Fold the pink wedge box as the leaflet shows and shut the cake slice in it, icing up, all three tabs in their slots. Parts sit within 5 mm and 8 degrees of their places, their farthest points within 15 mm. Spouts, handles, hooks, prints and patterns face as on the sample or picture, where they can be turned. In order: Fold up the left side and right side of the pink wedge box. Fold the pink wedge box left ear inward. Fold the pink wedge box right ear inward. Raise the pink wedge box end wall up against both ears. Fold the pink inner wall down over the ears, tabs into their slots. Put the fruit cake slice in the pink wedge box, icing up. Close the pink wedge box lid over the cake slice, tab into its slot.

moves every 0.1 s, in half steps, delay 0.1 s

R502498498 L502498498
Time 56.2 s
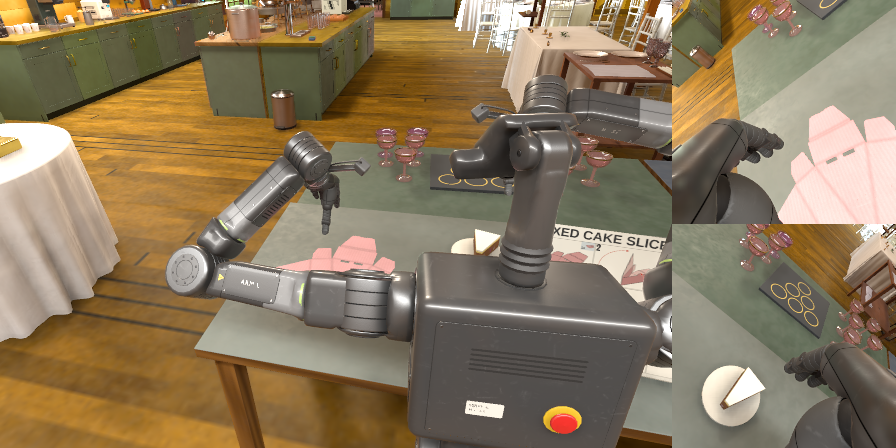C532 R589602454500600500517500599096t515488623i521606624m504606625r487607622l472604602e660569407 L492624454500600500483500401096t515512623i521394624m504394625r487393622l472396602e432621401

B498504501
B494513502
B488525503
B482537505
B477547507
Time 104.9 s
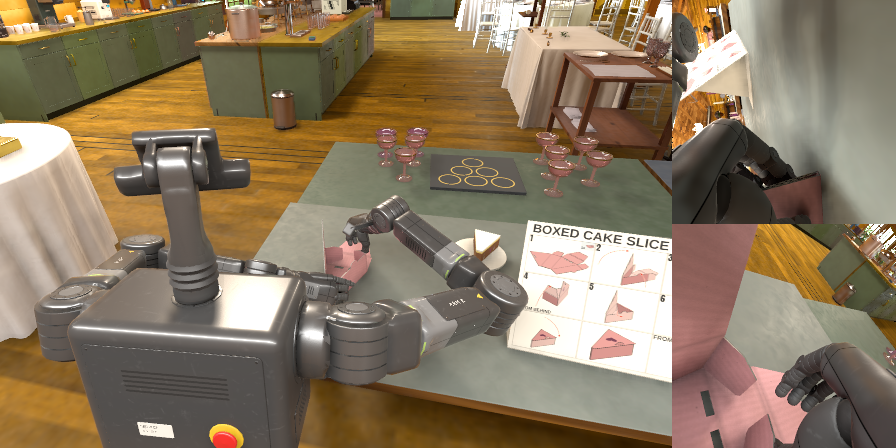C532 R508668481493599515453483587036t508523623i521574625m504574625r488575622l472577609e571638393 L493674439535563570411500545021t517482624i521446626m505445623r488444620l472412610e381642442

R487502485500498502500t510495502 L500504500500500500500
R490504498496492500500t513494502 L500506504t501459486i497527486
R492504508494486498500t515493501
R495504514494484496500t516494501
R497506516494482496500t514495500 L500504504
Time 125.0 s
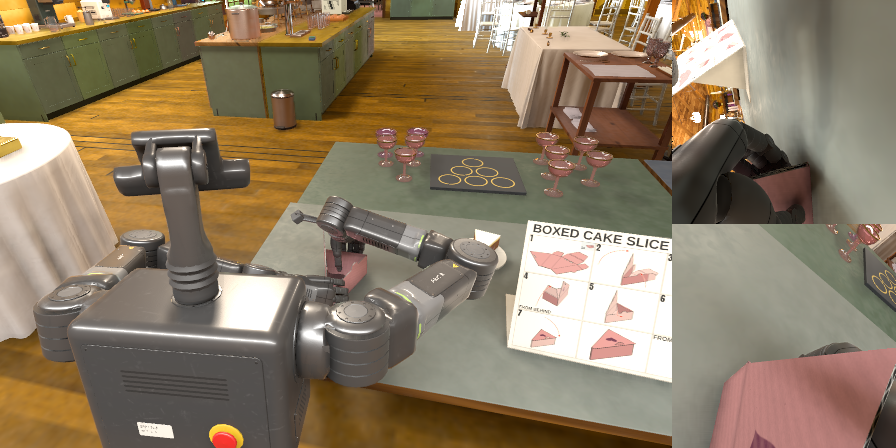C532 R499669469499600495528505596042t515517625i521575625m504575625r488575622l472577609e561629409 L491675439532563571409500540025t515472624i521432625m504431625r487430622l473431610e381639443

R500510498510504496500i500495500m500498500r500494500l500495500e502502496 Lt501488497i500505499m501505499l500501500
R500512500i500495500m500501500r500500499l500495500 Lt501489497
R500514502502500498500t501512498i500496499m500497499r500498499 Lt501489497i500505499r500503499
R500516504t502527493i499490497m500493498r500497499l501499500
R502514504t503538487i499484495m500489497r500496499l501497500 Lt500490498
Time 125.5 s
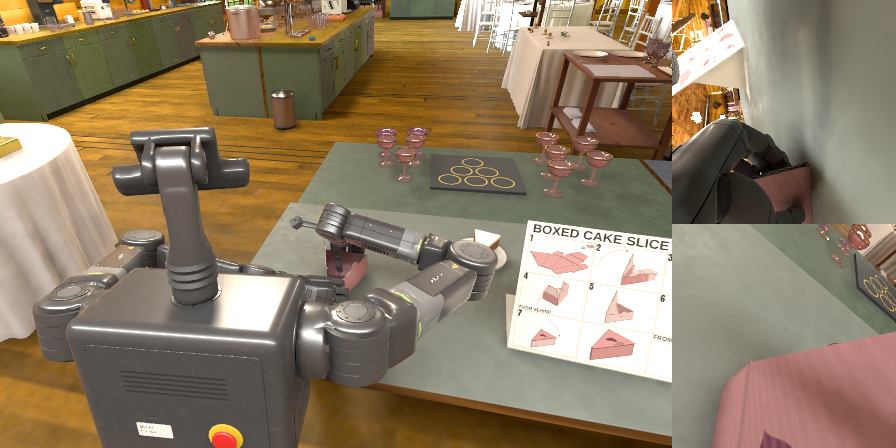C532 R499672470501600500529500596027t516527623i521568624m504570625r488571621l472570609e561630408 L491675439532563571409500540025t515471624i521433625m504431625r487430621l472431610e381639443

R502510506496500502500t503530488i499483495m500491497r500496499
R502510506492500504500t502521492i500480494m501488497r500497500 Lt500491498i500504499
R502512508486502503500t502520492i500480494l500498500 Lt500492498i500503499m500504499r500502500
R502516506482500505500t502521491i499481493m500489497r500498500l500498500 Lt500494499i500502500m500503499
R502518504478500505500t502523490i499482494r500497500 Lt500495499l499501500
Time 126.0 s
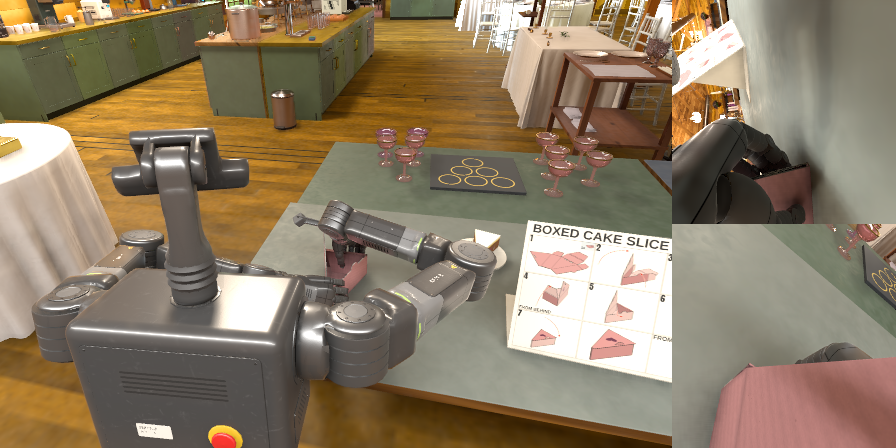C532 R500673472498600492529508595011t516536622i521561623m504562623r488566621l473567609e560630409 L491675439532563571409500540025t515472624i521433625m504431626r487430622l472431610e381639443

R502520504478500505500t503527487i500486495m500493498l500498499
R502522502478500505500r500497500l500498499 Lt500496499i500501499m500502499
R500520500480500505500 Lt500497500r501501500l500501500
R500520500484500503500r500497500 Lr501502499
R500518498488500501500 Lt501494499i500502500l501502499
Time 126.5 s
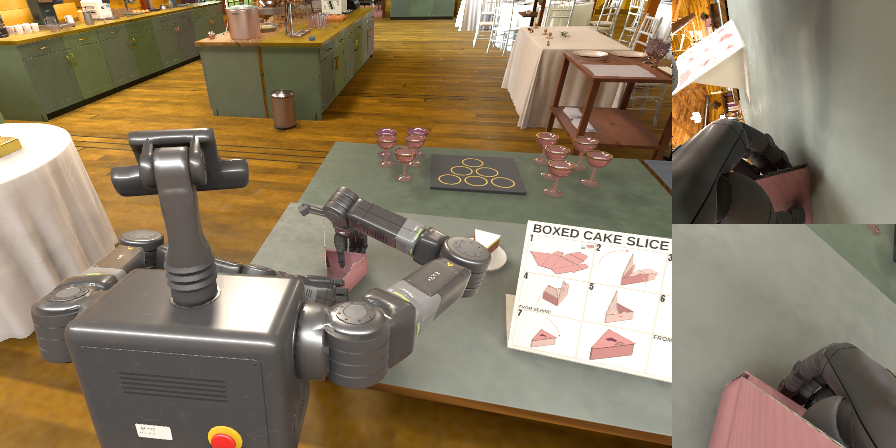C532 R500673473493597477528524593011t516534622i521559623m504560623r488562621l473564608e558629412 L491675439532563571409500540026t514473625i521432624m504431625r488430622l472431610e381639443

R498518496490500502500 Lt501493498m500503499
R498518496492500502500i499488496r500497499 Lt501494498r500501500
R498518496 Lt501495499m500503500l501500500
hold
Lt501493498i500503499
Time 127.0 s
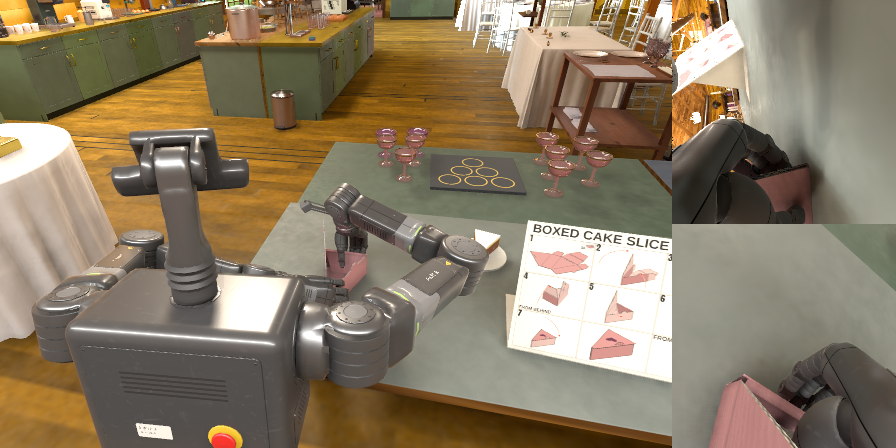C532 R500673473492596474528528592011t516533623i521559622m504560623r488561620l473564608e558629412 L491675439532563571409500540025t515472624i521433625m504431626r488430622l473431609e381639443

Lt501494499i500502500l499500500
R498518496496500500500 Lt501496499i500501500m500502499
R498518496492500500500 Lm500503499
R498518496488500501500 Lt501497499m500502499l501501500
R498518496488500503500
Lt501496500
Lt501493499i499503500m500503500
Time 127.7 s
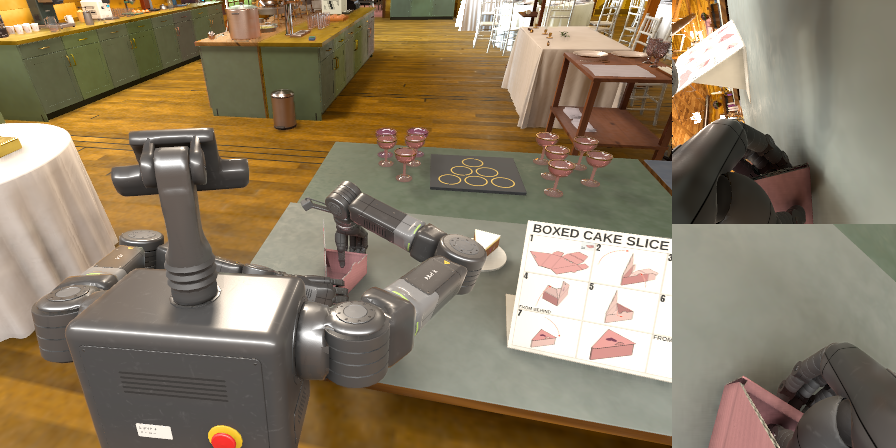C532 R500673473490594469527533590012t516533623i521558622m504560622r488560620l473564608e557629413 L491675439532563571409500541026t515473624i521433625m504431625r488430622l473431609e381639443

Lt502490498i499504499m500504499r500502500l499500500
Lt502492498i500503499m500503499r500501500
Lt501495499i500502499
Lt501496499i500501500l500501500
R498516494498500498500t502521492i500493498m500497499 Lt501497499
R498508494504500496500t500505499i500498500m500499500r500499500 Lt501497500i500501500m500502500
R498504492510500496500t500499500i500501500m500501500r500501500l500501500
R498504492514500495500t500499500i500501500m500502500r500502500l500502500 Lm500503500
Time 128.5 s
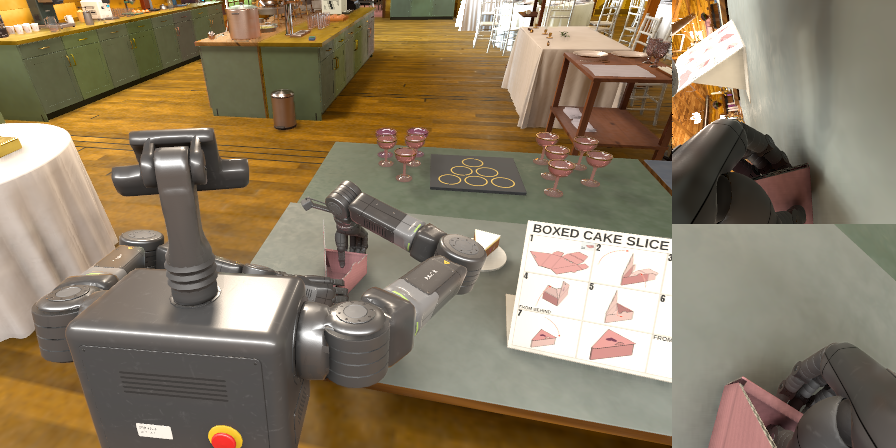C532 R500673473491595471528530591013t515531623i521559623m504560623r488560620l473564608e557629412 L491675439532563571409500541026t515473624i521433625m504431626r488430622l472431609e381639443

R496506490518500493500t500499499i500502500m500503500r500503500l500503500e513498489 Lt501497499m500502499
R496508492522500493500t500498499i500502500m500503500r500503500l500503500 Lt501498499
R496510492524500493500t500498500i500503500m500503500r500503500l500503500 Li500501500
R498514492522500493500t500498500
R498510494518500495500 Lt501495500m500503500
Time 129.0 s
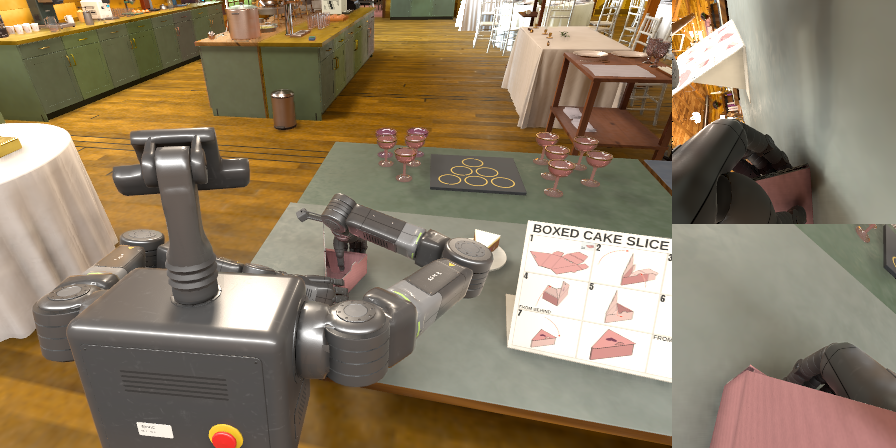C532 R500675472497599489529511595022t515527623i521563623m504565623r488565620l473569608e560630409 L491675439532563571409500540026t515473624i521433625m504432625r488431622l472432609e381639443

Rm500499500 Lt501493499i500502500r500502500
Rt500498502i500507503m500505503r500504501l499501501 Lt501494499
Rt500504500i500504502m500503502r500500501l499498501 Lt501496499i500501500r500501500
Rt501514498i500497500m500500501 Lm500502499
Rt503527491i500488496m500494498 Lt500497499i500500499
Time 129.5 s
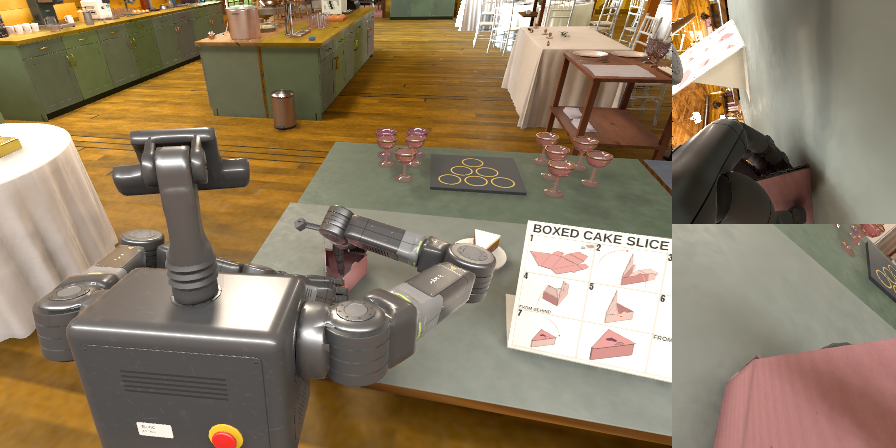C532 R500677472499600495529505596027t515527624i521568625m504568625r488567621l472569609e561631409 L491675439532563571409500540025t515473625i521433625m504432626r488431622l472432609e381639443

Rt504533486i500484495m500492497 Lr500502499
Rt503528487r500494498 Lt500498500i500499500
Rt503527487i499483494m501490497r500493498l500497500 Lr500501500
Rt502516493i499482494m501489497r500496499l500495500 Lt500496499i500501500
R498498500 Li500501500
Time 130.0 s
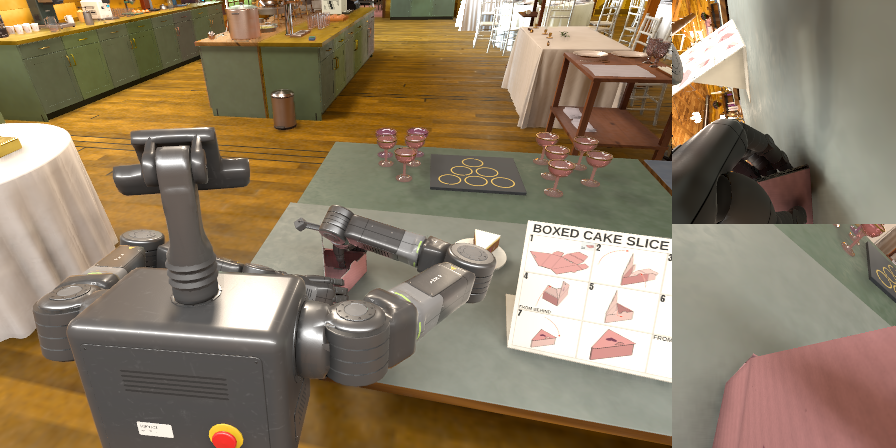C532 R500677472499600495529505596002t516545619i521561623m504562623r487563621l472566609e561631409 L491675439532563571409500540026t515473625i521432625m504432625r488432622l472432609e381639443

Rt502518491i499482493m500489496r501497499l500496500 Lt500497499
Rt502521490i499481493m500489496l500497500
Rl500497500
Rt503522489i499481492m500489496l501497499
Lt499496500
Rt502524488i498480491m501488495l501497499
hold
Lt499497499
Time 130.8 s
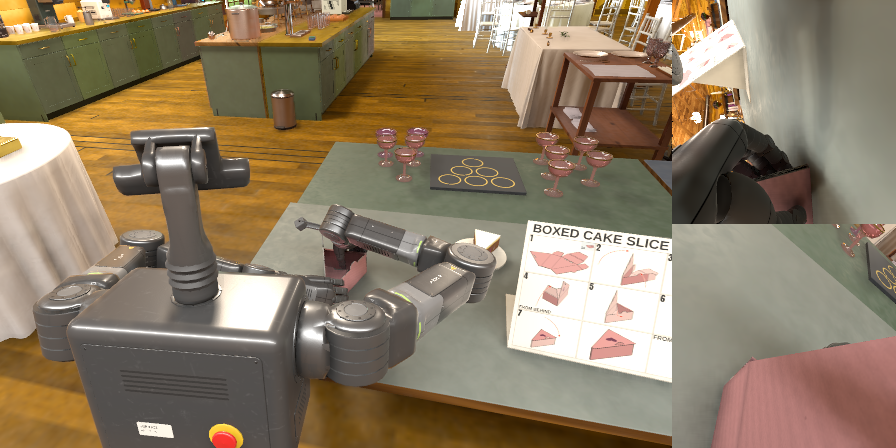C532 R500676473498600495529505596001t516543621i523559624m505560624r488562620l472561609e561631409 L491675439532563571409500540025t515473625i521433625m504432625r488432622l472432609e381639443

Rt502522489i497482492m500489495l501498500 Lt499498499
Rt501510496i498492497m499495498r500499500l500499500
Rt499500500i500501500m499500500r500501500l499500500 Li500499500
Rt500499500m500501500l500501500
Rt500498500i501501500m501501500r500502500l500502500
Rt500498500i500501500m501502500r500503500l500502500 Lt499496500i500501500
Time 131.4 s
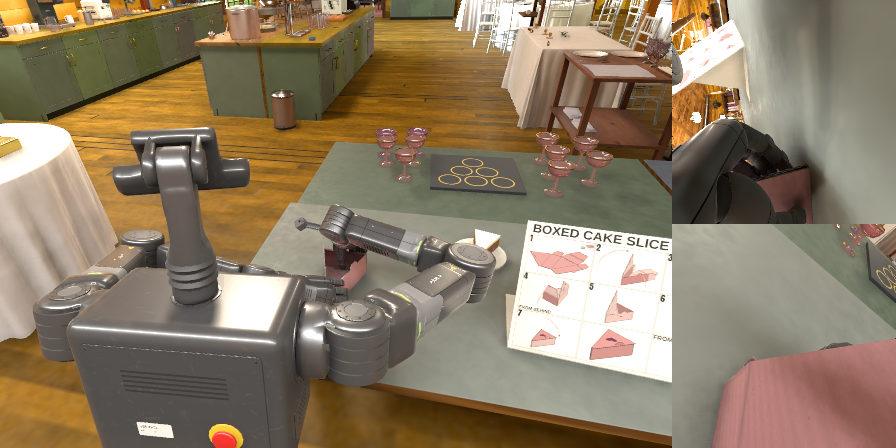C532 R500677472498600495529505596005t516541621i523561625m505562625r488563620l473562610e561631409 L491675439532563571409500540026t515473624i521432625m504432625r488432622l472432609e381639443

Rt500496500i500503500m500503500r500504500l500503499 Lt500495499i500502500
Rt499486502i500511500m500510500r500510501l501509500
Rt499480503i499518500m499515500r500513501l500512500 Lt499497499i500501500
Rt499483502i498512500m499510500l500512500
Rt500490501i498504500r499504500 Lt499498500i500499500
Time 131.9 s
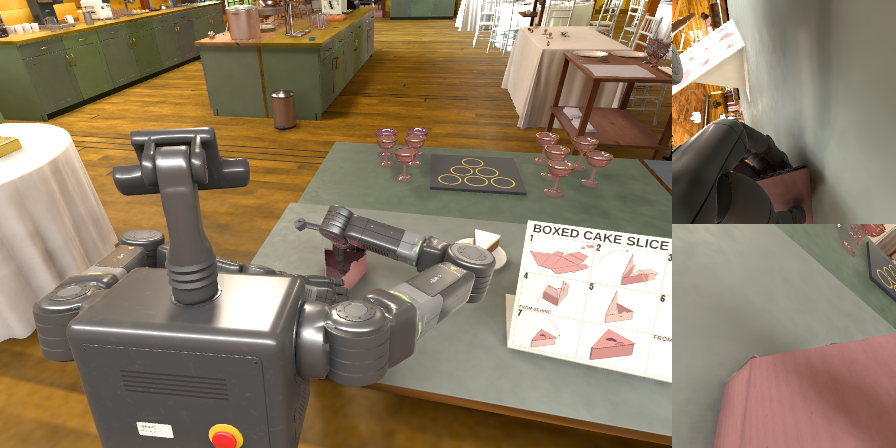C532 R500677472499600495529506596040t515522624i522578625m504576625r488577621l473576609e561631409 L491675439532563571409500540025t515473624i521433625m504432626r488431622l472432609e381639443

Rt500495500r499500500
Lt500498500
hold
hold
R498492498
R496484494498500500500
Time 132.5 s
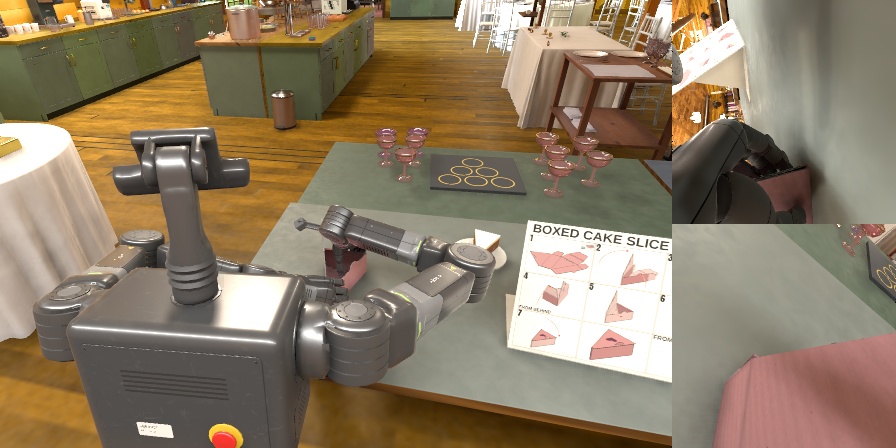C532 R500677472499600495529506596044t515518624i521577625m504577625r487577621l473579609e561631409 L491675439532563571409500540026t515473625i521432625m504432626r488431622l472432609e381639443

R496468492 Lm500501500
R498450492 Lt500499500
R502434492502492500500
R506428490508480498500
R511438487510470496500
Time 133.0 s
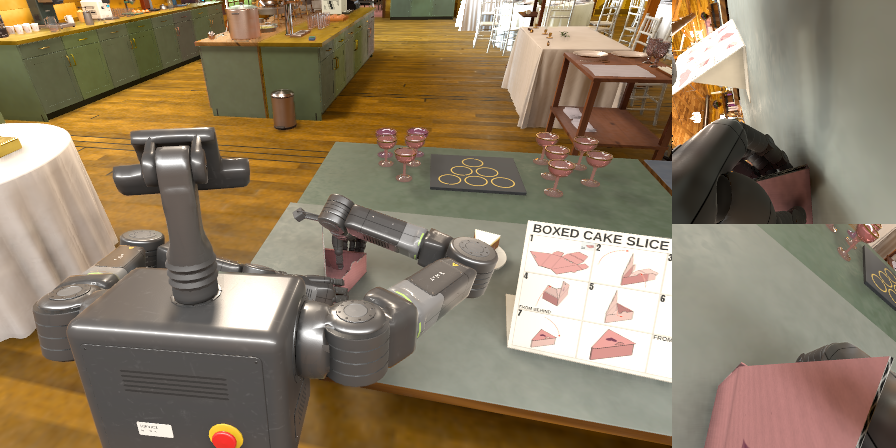C532 R500666471499600495525505597044t515518624i521577625m504577625r487577621l473579609e563626408 L491675439532563571409500540027t515473625i521432625m504432626r488431622l472432609e381639443

R511450487508468498500e532474470
R509466486504468500500
R509478488502468500500
R509484488502466500500
R509486488500466500500
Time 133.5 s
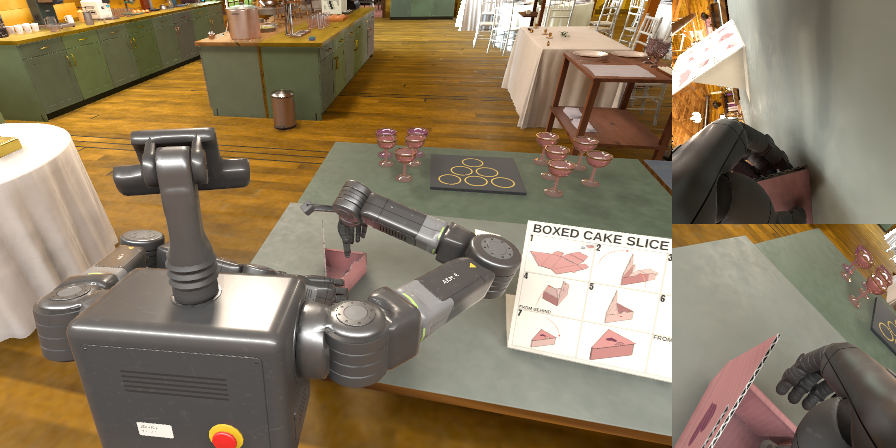C532 R503656468500600500497500600044t515518624i521577625m504577625r487577621l473579609e570622400 L491675439532563571409500540027t515473625i521432625m504432626r488431622l472432609e381639443

R507488486500468500500
R507488488500472500500 L498498500
R504490490500478500500
R502492494500484500500
R500494496500490500500
